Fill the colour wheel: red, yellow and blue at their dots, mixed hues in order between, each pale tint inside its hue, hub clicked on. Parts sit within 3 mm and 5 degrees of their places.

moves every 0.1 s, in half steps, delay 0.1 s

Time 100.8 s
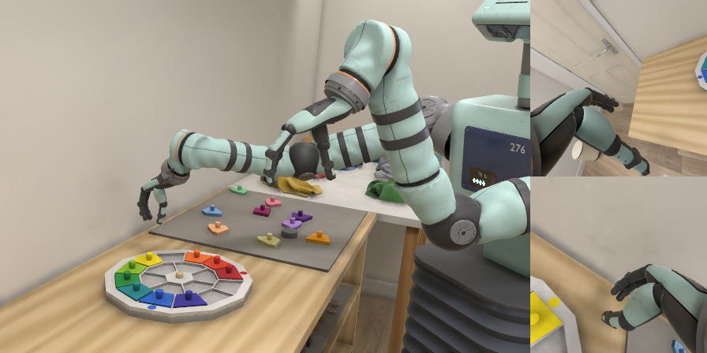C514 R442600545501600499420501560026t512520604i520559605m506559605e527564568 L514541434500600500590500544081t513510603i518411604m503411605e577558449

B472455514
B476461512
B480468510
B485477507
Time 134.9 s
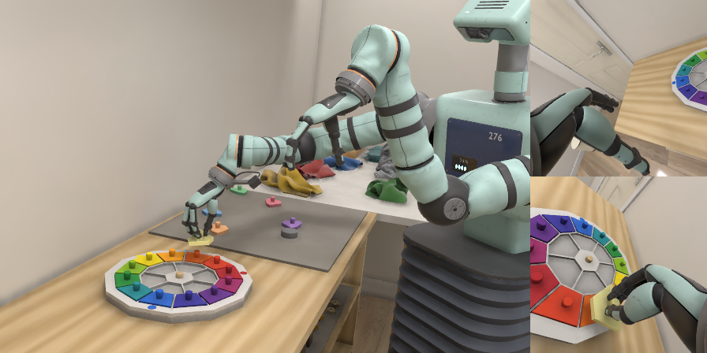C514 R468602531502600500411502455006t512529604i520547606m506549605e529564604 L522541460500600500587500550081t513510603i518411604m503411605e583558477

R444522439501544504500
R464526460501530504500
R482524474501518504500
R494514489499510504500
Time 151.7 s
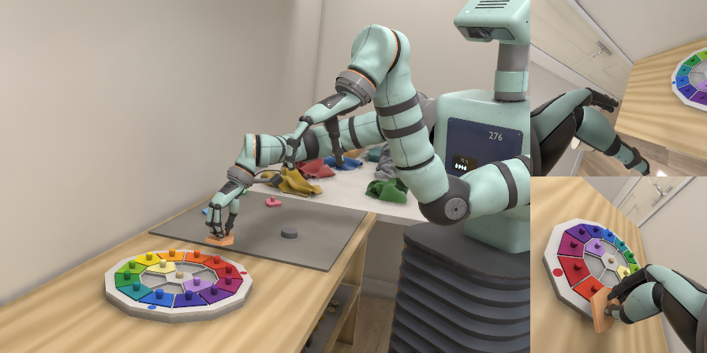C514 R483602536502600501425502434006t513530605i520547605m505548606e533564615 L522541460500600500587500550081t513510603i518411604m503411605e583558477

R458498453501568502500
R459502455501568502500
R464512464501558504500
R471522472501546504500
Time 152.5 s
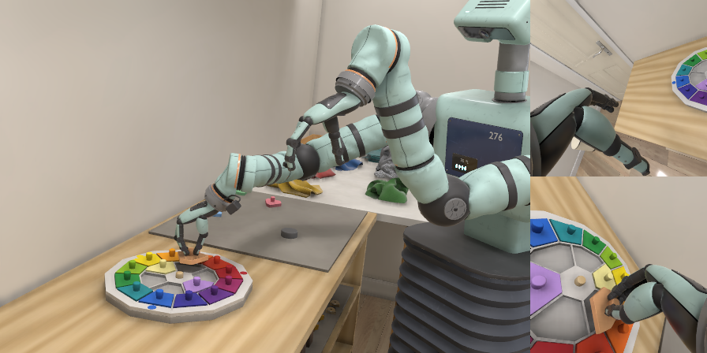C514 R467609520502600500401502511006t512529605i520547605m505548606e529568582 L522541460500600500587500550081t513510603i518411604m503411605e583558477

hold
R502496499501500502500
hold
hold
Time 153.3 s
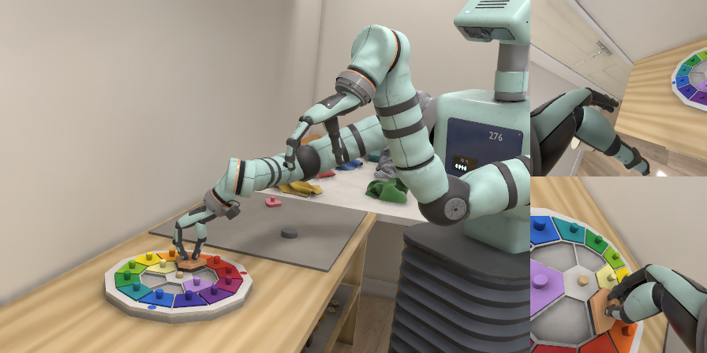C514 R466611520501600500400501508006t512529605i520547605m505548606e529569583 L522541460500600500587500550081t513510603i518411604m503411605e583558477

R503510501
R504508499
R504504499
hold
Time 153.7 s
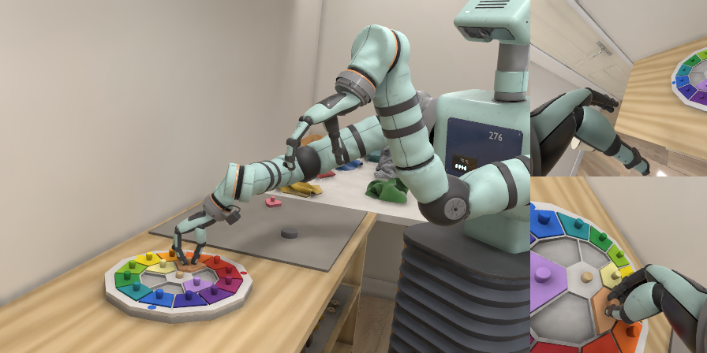C514 R466613520501600500400501506006t512529605i520547605m505548606e529570583 L522541460500600500587500550081t513510603i518411604m503411605e583558477

R503498501
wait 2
Rt500508498i500497499m500496498
R502496499t501500500i500499500m500499500
Rt500499500i500501500m500501500
R504496499t500499500i499502500m500502500
R504494499t500499500i500503500m500503500
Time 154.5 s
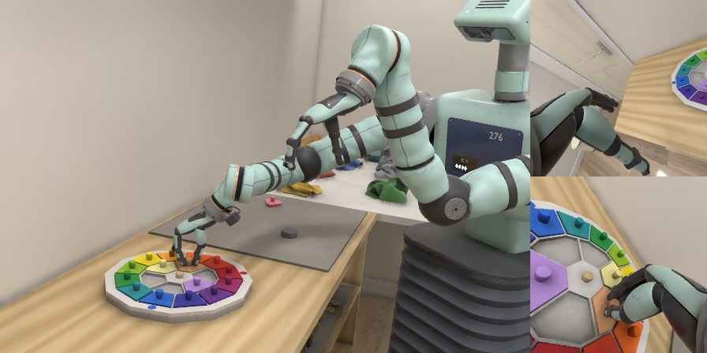C514 R466614520501600500400501506008t512528605i520547605m505549606e529570583 L522541460500600500587500550081t513510603i518411604m503411605e583558477

R504492499t500498500i500503500m500503500
R502478499t500492499i500508499m500508499
R503464503t500493499i500508500m500508499
R506458517500508500500
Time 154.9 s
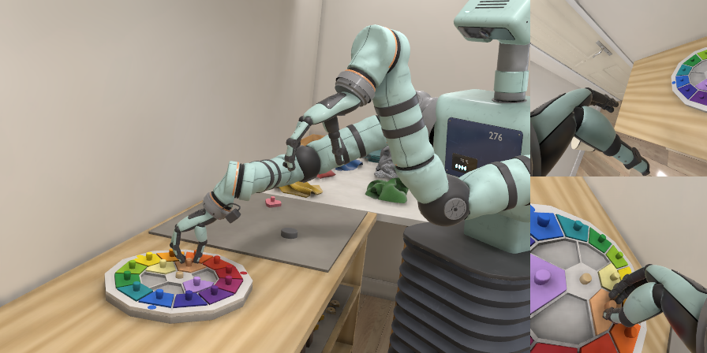C514 R466611520501600500400501506019t512523605i520554605m505555605e529569583 L522541460500600500587500550081t513510603i518411604m503411605e583558477

R508460535500516500500t500498500m500502500
R511466562500528500500
R514470588500538500500i500501500
R517480613500544500500e509508567
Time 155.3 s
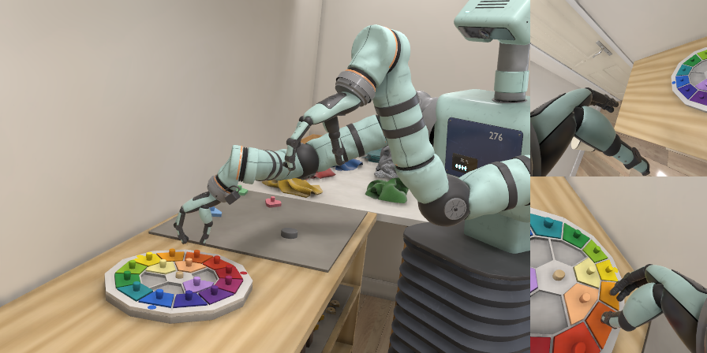C514 R468604530501600499402501522026t512519605i520558605m505559605e529569588 L522541460500600500587500550081t513510603i518411604m503411605e583558477

R519490631502544499500e515506578
R521494639502542499500e523506583
R522496641502538499500
R522498641501530497500
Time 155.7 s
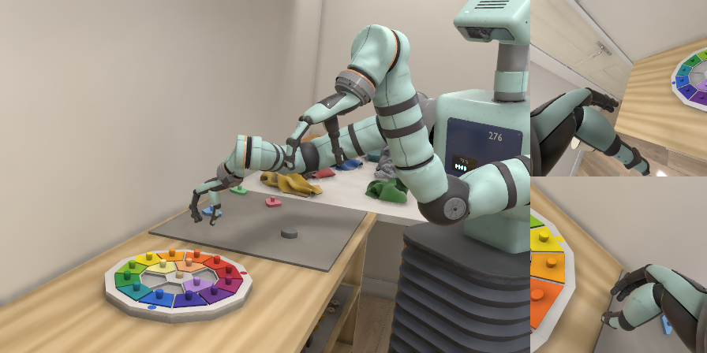C514 R471602559500600499414500551027t512519605i520559605m505559605e533571606 L522541461500600500587500550081t513510603i518411604m503411605e583558477

R520496639501524497500
R520496639502516499500
R520498639502510499500
R522498641
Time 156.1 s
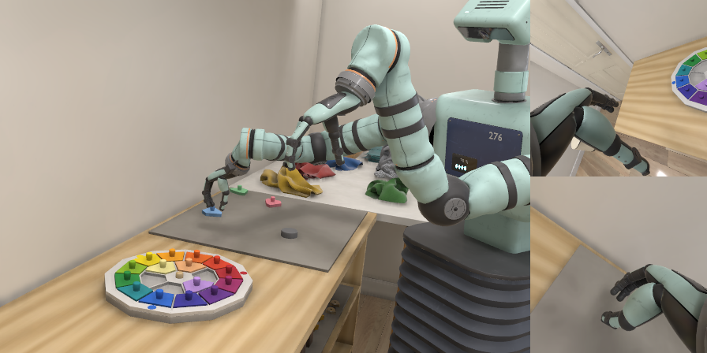C514 R475602589500600499423501563027t512519605i520559605m505559605e542567628 L522541460500600500587500550081t513510603i518411604m503411605e583558477

R521496639502496499500
R521496637502488499500
R521496637502484499500
R521496637502476499500e581472556
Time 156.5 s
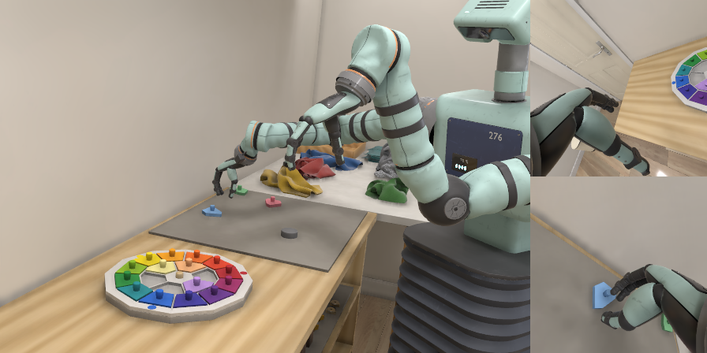C514 R479602620501600499420501559027t512519605i520559605m505559605e557557648 L522541461500600500587500550081t513510603i518411604m503411605e583558477

R521496637502470499500e579492542
R520498639502464499500
R520498639502458499500
R521498639501450502500
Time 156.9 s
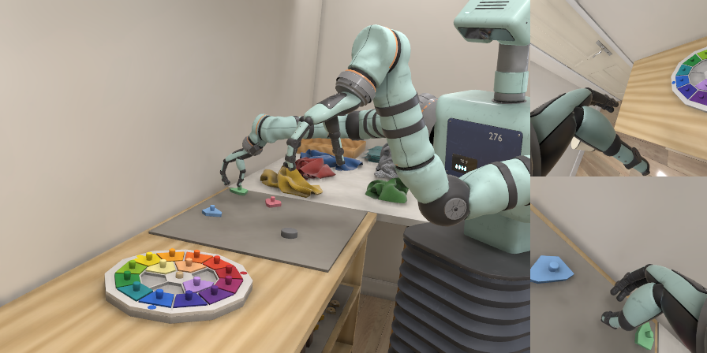C514 R482602646502600499409502542027t512519605i520559605m505559605e574553658 L522542460500600500587500550081t513510603i518411604m503411605e583558477

R522504634501446502500
R518514617503448501500
R513524591504456501500
R509532561504468501500
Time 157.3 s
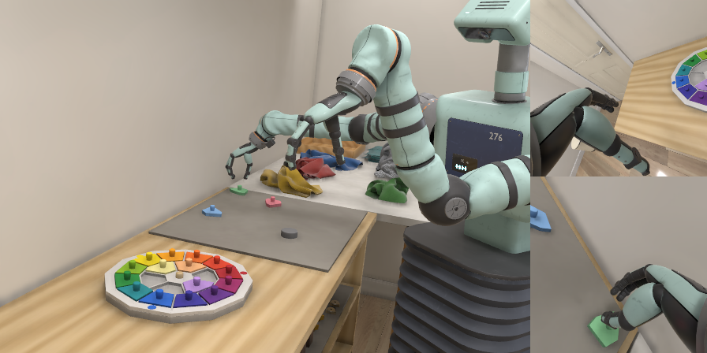C514 R486605678501600499400501501027t512519605i520559605m505559605e579556659 L522541461500600500587500550081t513510603i518411604m503411605e583558476

R508530535503478501500
R505516515
hold
hold
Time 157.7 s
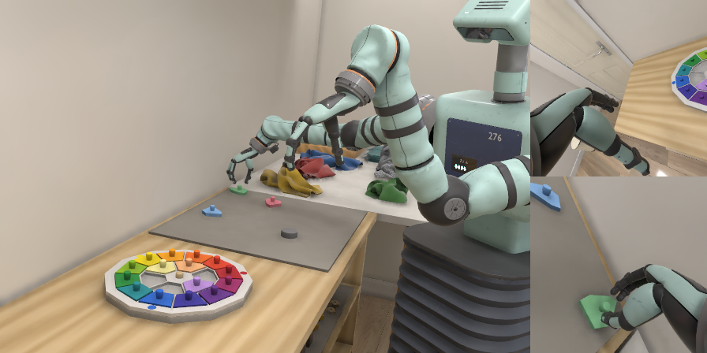C514 R486610685500600499401500487027t512519605i520559605m505559605e573560656 L522542460500600500587500550081t513510603i518411604m503411605e583558476

hold
R504510499t500504500i500497500m500498500
R504520499t500506500i500495500m500495500
R503520497i500495500
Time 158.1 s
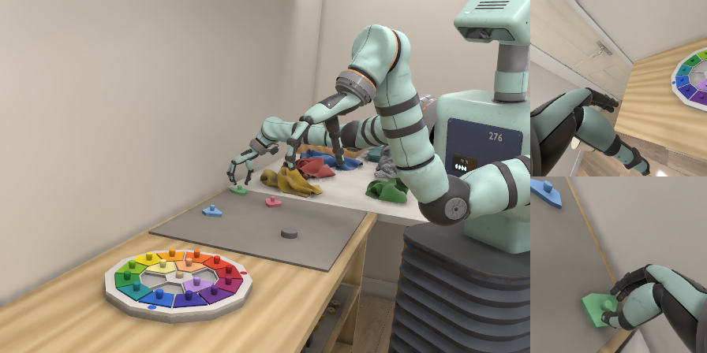C514 R487612685501600500401501487024t512521605i520557605m505558605e573561655 L522541460500600500587500550081t513510603i518411604m503411605e583558476

R501516497t500505500i500495500m500495500
Rt500505500i500495500m500495500
R504498499t500505500i500495500m500495500
Rt500505500i500494500m500495500
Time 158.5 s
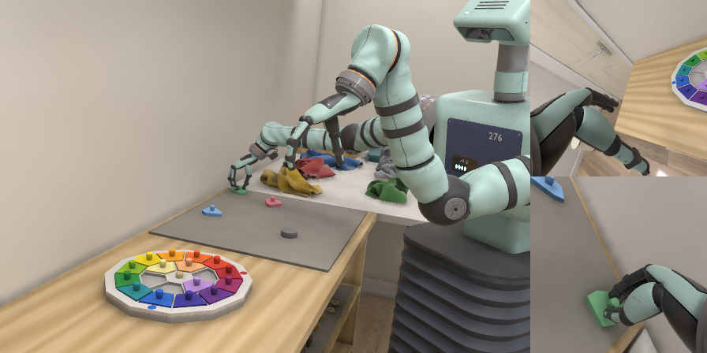C514 R486616685501600500401501488011t512527605i520551606m505551605e572563654 L522541460500600500587500550081t513510603i518411604m503411605e583558476

Ri500497500m500495500
Rt501505498i499497499m500498499
Rt501510496i499496497m500497497
R504498499t502515494i498494497m500495496
Rt502514495
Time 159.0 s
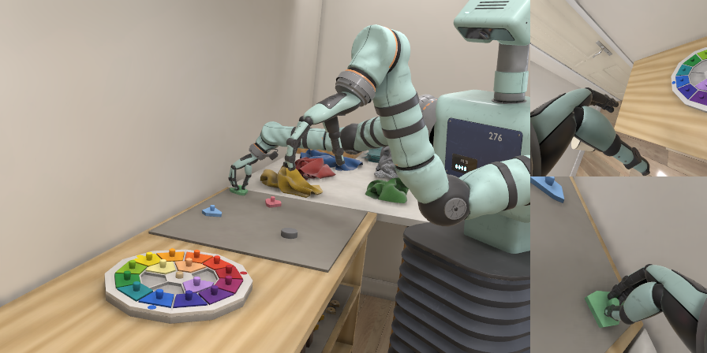C514 R486616685501600500401501488007t512529605i520549605m505549605e572563654 L522541460500600500587500550081t513510603i518411604m503411605e583558476

R502494499i499493498
R502484499t501512496i499493498
R504470499
R504456499
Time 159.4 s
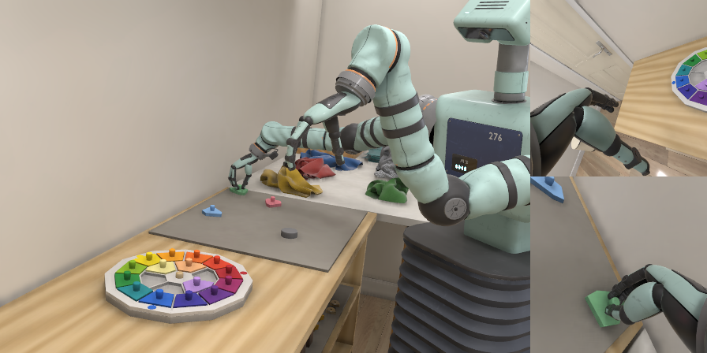C514 R486615685501600500401501488006t513530604i521549605m505549604e572562655 L522541461500600500587500550081t513510603i518411604m503411605e583558476

R503446497
R504442499
R502440499
R501462497
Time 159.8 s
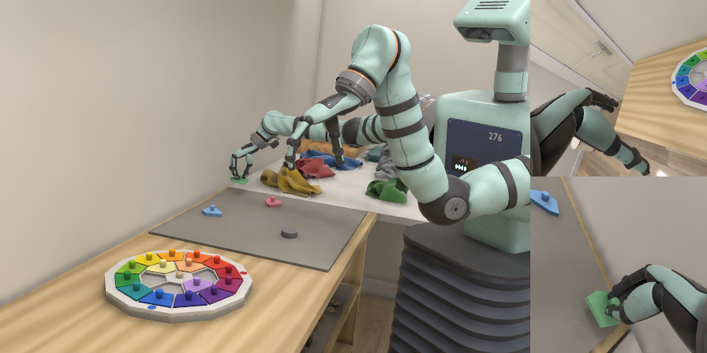C514 R487606685501600500401501488006t512530604i520548605m505549604e574557657 L522541460500600500587500550081t513510603i518411604m503411605e583558476

R504484499
hold
hold
hold
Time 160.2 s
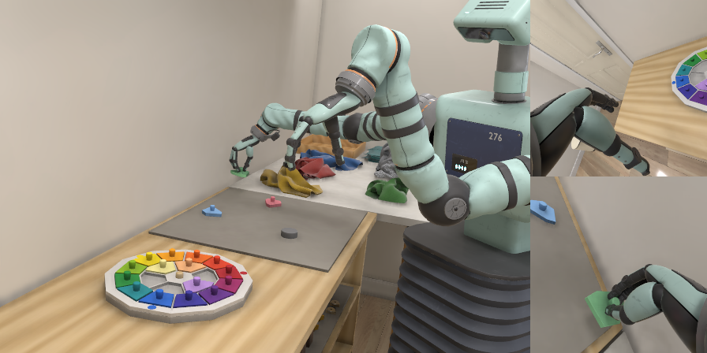C514 R486600685501600500401501488006t512530604i520548605m505549604e575555658 L522541460500600500587500550081t513510603i518411604m503411605e583558476

B505504500
B513511500
B523519499
B531526499
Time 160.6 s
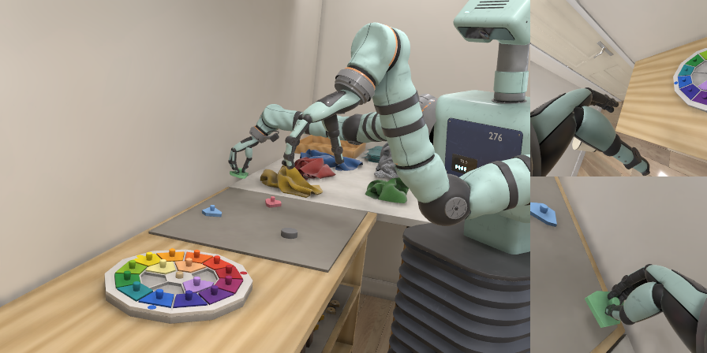C514 R486601683501600499401500488006t512530604i520548605m505549604e574555655 L521541459500600499587500550081t513510603i518411604m503411605e582558473

B538532500
B544537500
B547540499
B549542499
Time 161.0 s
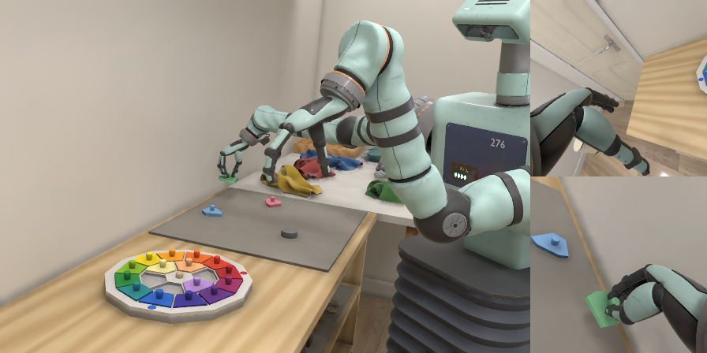C514 R478600662501600500401501488006t512530604i520548605m505549604e567555636 L513541438500600500587500550081t513510603i518411604m503411605e574558453

B549541500
R504496499 B546539500
B541535499
B536530499
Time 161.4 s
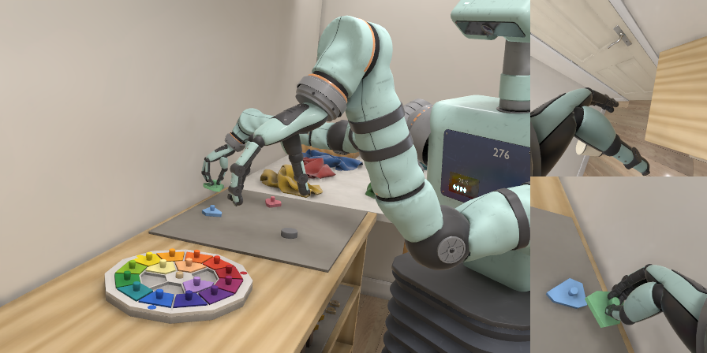C514 R468600633501600500401501488006t512530604i520548605m505549604e557555610 L502542409500600500587500549081t513510603i518411604m503411605e565558428

B528524500
B519517500
B510508500
hold
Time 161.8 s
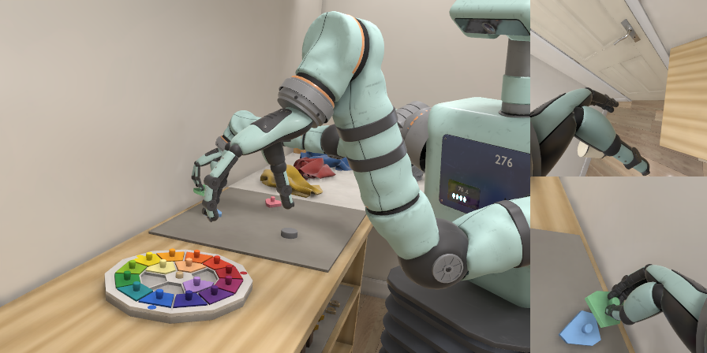C514 R463600620501600500401501488006t512530604i520548605m505549604e552555594 L497542395500600500587500549081t513510603i518411604m503411605e559558413

hold
hold
hold
hold
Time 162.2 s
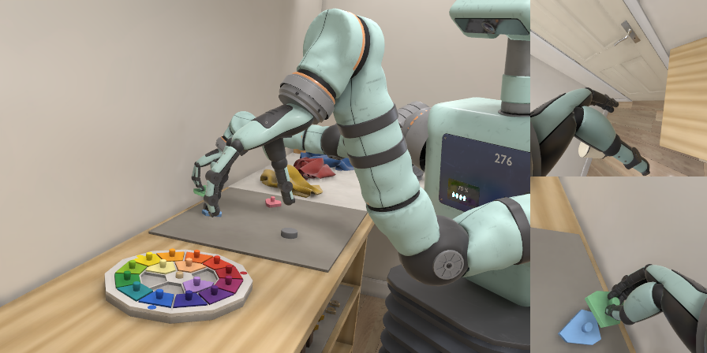C514 R463601621501600500401501488006t512530604i520548605m505549604e551555593 L498541397500600500587500549081t513510603i518411604m503411605e558558412

hold
hold
hold
R495496487500498500500 L504496501
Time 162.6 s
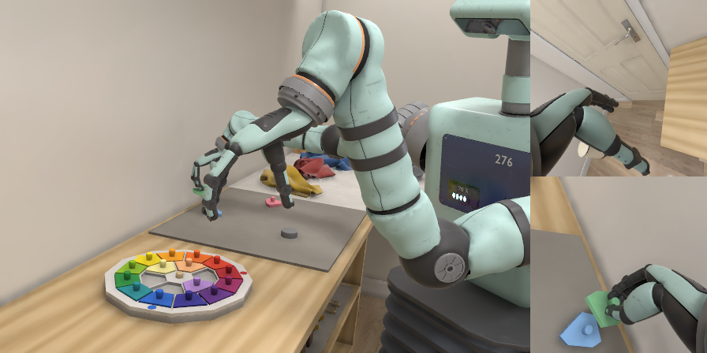C514 R463600620501600500401501488006t512530604i520548605m505549604e551555593 L497542396500600500587500549081t513510603i518411604m503411605e559558412

R485496469500494500500
R472496446500490500500
R461496427500488500500
R455496408500486500500t503512495m499495498
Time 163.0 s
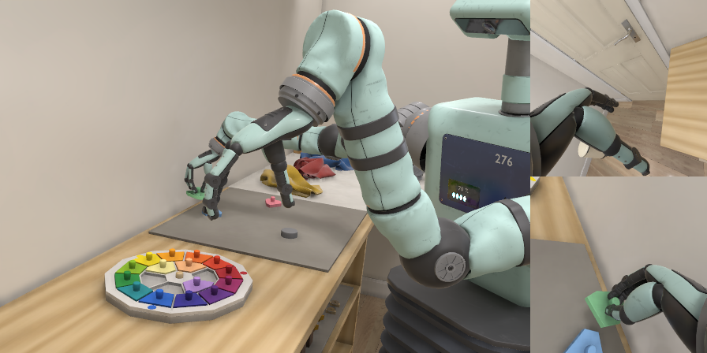C514 R458600612501600500402501483006t512530604i520548605m505549604e549556593 L498542396500600500587500549081t513510603i518411604m503411605e559558412

R451496392499486503500
R454496383499490503500
R460496381
R467498378
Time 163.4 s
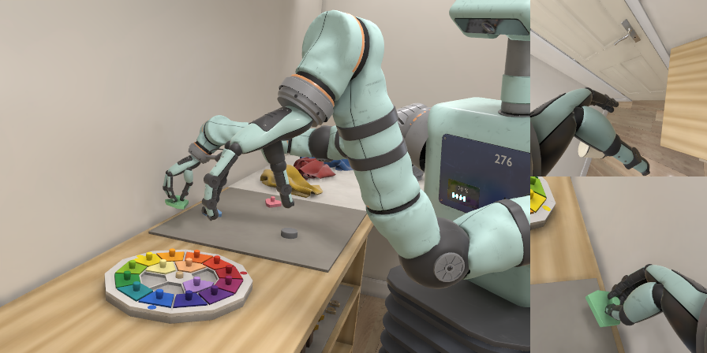C514 R449601592501600501403501475006t513531604i520549605m505549604e543557589 L497542396500600500587500549081t513510603i518411604m503411605e559558412

R474498373498504501500t501512496i498493497
R483496373498510501500
R489496372498514501500
R497498372498520501500e462512471
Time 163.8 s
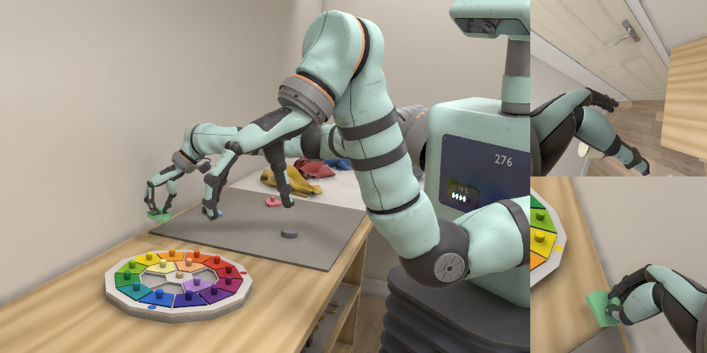C514 R442601564501600501402501478006t513531604i520549605m505549604e536556586 L497542396500600500587500549081t513510603i518411604m503411605e559558412

R504498373498524501500e459522463
R510498373498530501500e456528454
R517498373498534501500e453534445
R524500375498538501500e451542433
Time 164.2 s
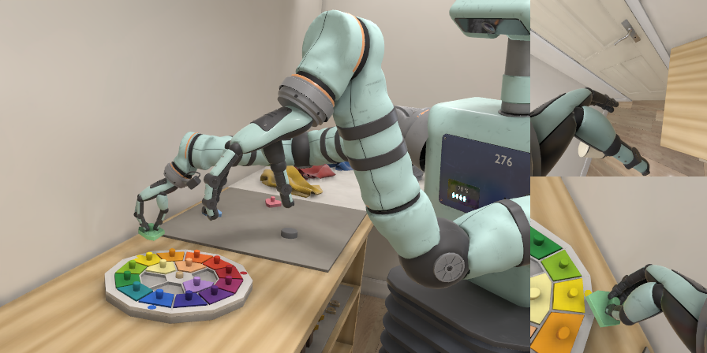C514 R442602537501600501400501497006t513531604i520549605m504549604e528560578 L497541396500600500587500549081t513510603i518411604m503411605e559558412

R529506379498540501500
R529514396498538501500
R526522417500532500500
R522526443500522500500
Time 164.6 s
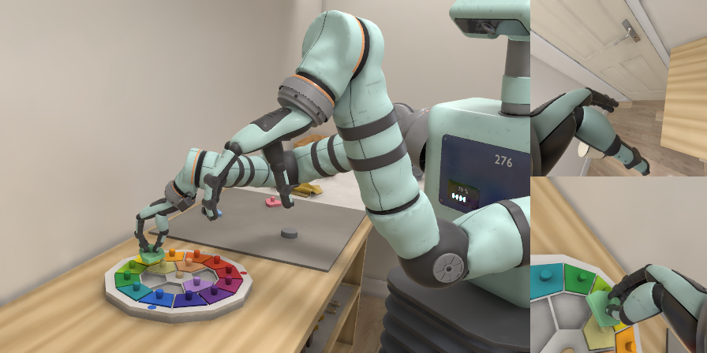C514 R448605509501600499404501528006t513531604i520549605m504549604e519569563 L497542396500600500587500549081t513510603i518411604m503411605e558558412

R516524467500514500500
R509514484500508500500t501511496
Rt500507498i499495498m501497499
hold
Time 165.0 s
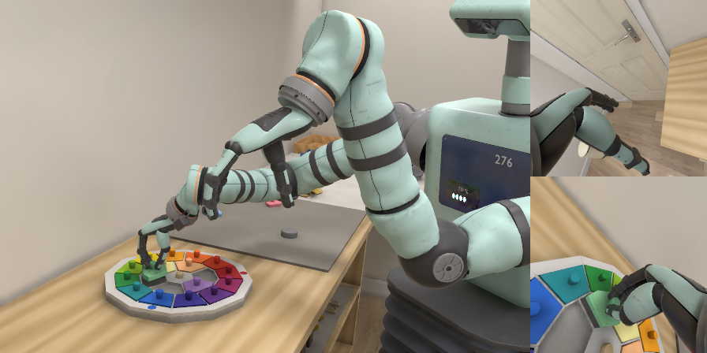C514 R451610502501600500407501537006t513530604i520549605m505549604e517575554 L497541396500600500587500549081t513510603i518411604m503411605e558558412

R503496501
R503498501
R502502499
R502506499
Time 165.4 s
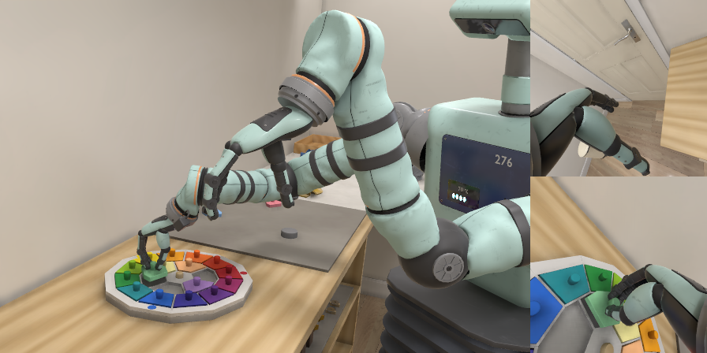C514 R451610503501600500407501537007t512530604i520548605m506549605e517575554 L498542396500600500587500549081t513510603i518411604m503411605e558558412

R502508499
R502510499
R502510499
R502508499
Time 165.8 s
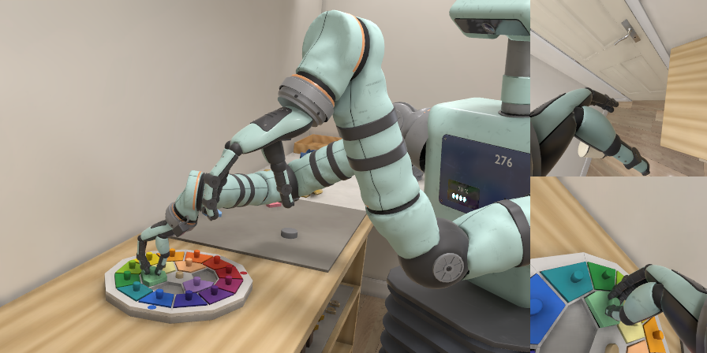C514 R450613502501600500407501537007t512530604i520548605m506549605e517576554 L497542396500600500587500549081t513510603i518411604m503411605e558558412

R504504501
R504502501t501509497
Rt501510497
Ri499494499m499496499
Rt501511496i499493498m499495498
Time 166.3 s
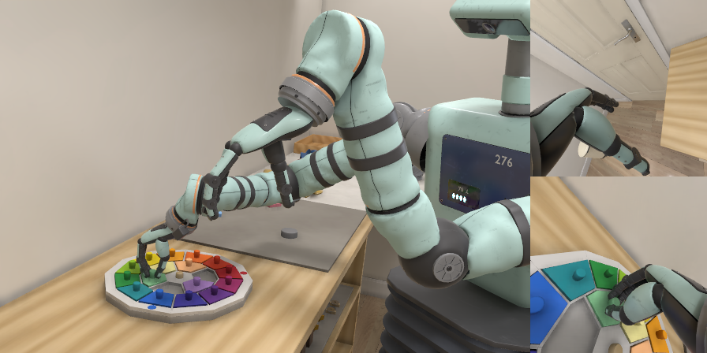C514 R451614502501600500407501537007t512530604i520549605m506549605e518576554 L498541396500600500587500549081t513510603i518411604m503411605e558558412

Rt501512496m500494498
Rt501509497i499495498m500496498
R502498499t500503499i499499499m500499499
Rt500499500i500501500m500501500
R502496499t500499500i500502500m500502500
Rt500498500i500502500m500502500
Rt500498500i500503500m500503500
R504492501t500494500i500507500m500506500
